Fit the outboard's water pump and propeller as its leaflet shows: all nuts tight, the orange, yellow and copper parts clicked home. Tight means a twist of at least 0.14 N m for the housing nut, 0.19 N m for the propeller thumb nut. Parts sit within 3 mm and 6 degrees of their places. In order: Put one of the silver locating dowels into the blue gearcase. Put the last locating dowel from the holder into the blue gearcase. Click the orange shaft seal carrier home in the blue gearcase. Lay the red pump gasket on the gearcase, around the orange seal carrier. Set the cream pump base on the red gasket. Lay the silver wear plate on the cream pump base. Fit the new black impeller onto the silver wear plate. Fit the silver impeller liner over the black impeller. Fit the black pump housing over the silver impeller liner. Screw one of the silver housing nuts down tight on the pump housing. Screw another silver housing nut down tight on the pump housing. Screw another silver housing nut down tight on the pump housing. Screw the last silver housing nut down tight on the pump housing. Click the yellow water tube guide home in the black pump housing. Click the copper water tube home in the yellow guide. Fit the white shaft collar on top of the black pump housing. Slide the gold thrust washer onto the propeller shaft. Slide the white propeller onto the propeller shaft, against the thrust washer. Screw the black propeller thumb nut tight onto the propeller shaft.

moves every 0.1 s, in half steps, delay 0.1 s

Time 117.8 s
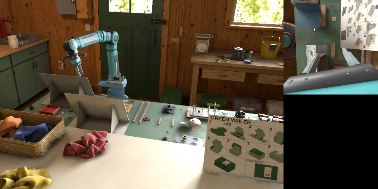C523 R388662703528595488507486401074

R460518473498460510500
R459520475498458510500
R459520475498458510500
R459522475498460510500
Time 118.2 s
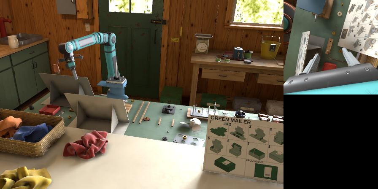C523 R380666698524597494535486407074

R461522476498460510500
R460524477498460510500
R460526477498458510500
R458528477500458511500
